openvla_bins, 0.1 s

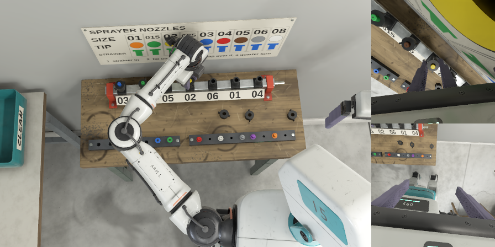R 403 2 930, 1 25 97, 100 6 -2, 128. L 15 -144 1368, 1 25 97, 60 -78 20, 30. Base. Camera 1399, -1 -25 -97

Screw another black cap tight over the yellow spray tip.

128 128 128 128 128 128 255 128 128 128 128 137 165 41 128 128 128
